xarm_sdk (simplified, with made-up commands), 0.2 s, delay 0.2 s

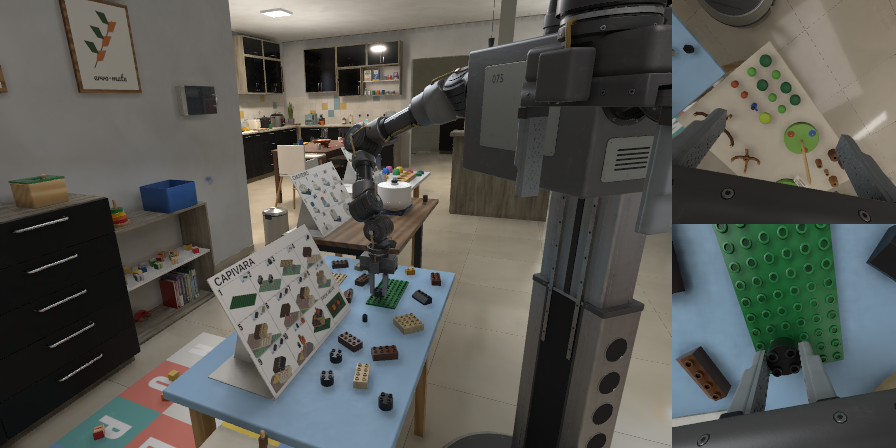R 270 -380 40, 0 0 -100, -78 63 0, 30. L 410 418 537, 0 0 -100, 0 100 0, 110. Base. Camera 690 667 619, -25 -92 -30, -96 27 -3
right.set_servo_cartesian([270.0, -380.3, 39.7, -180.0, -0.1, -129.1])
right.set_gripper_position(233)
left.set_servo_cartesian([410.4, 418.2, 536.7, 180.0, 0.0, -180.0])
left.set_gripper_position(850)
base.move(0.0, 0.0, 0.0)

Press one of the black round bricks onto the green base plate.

right.set_servo_cartesian([272.3, -378.7, 28.6, -180.0, -0.1, -129.1])
right.set_gripper_position(3)
left.set_servo_cartesian([410.6, 418.2, 536.6, 180.0, 0.0, -180.0])
base.move(-0.1, 0.0, 0.0)
